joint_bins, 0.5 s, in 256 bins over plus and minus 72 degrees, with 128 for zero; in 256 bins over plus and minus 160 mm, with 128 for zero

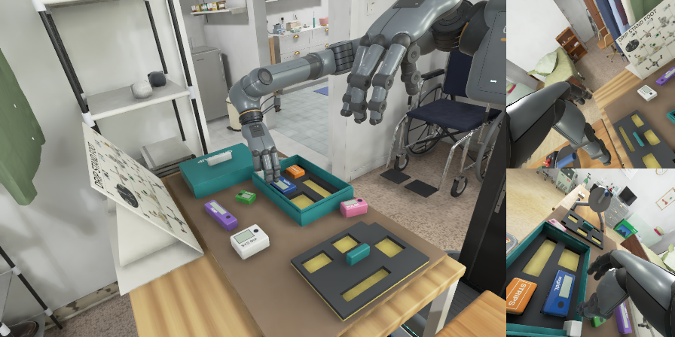R joints 42 66 -34 78 106 -75 -63, 607 -353 913, 1 -1 -100, 29 96 0, 58, tips 17 10 123, 27 85 124, 6 84 124, -13 40 67. L joints 104 47 -70 80 -102 83 -124, 607 -9 1188, 0 0 -100, -100 0 0, 96, tips 17 13 122, 29 -106 123, 6 -107 125, -18 -107 121. Torso joints 649. Camera 953 249 1330, -39 -77 -50, -85 51 -13

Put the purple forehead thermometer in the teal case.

137 120 118 121 100 155 185 126 128 133 128 128 125 128 128 123 128 128 128 127 128 128 128 128 128 128 128 255 128 128 128 128 128 128 128 128 128 128 128 128 128
